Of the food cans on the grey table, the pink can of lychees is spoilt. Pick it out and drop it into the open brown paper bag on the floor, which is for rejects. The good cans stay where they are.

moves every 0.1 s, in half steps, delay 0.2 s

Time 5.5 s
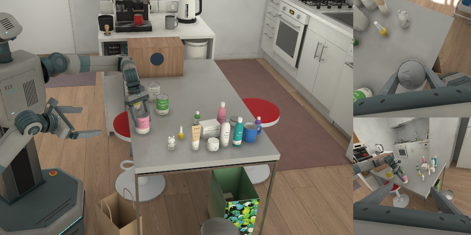C532 R422686537557540571565530430128e324716471 L466751633523594475428500430073e428703730

R496448498e502454500 L496444498e502456498
R496436498e506444500 L496428500e504450496
R496440500e506446500 L498432500e504450496
R496448500e504452502 L498442500e502454496
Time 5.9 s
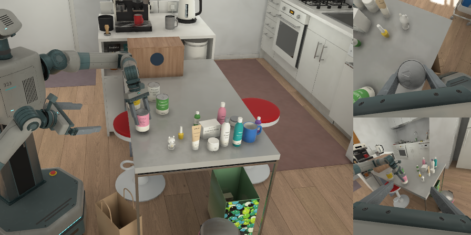C532 R422679537557540571565530430128e324708471 L466744633523594476428500430073e428696730

R498448500e502452502 L496446500e502454496
R498448500e500450502 L496444500e502452498
R496444500e502446500 L496440500e502450498
R496446500e500450500 L496444500e502452498
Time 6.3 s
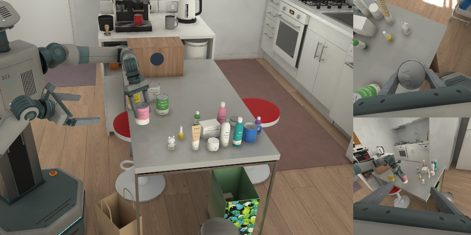C532 R422669537557540571565530430128e324699471 L466734633523594475428500430073e429687730

R496448498e500452502 L498446500e502454498
R496448498e500452502 L498446500e502452498
R496448500e502450502 L498444500e502452496
R496448500e500450502 L496444500e502452498
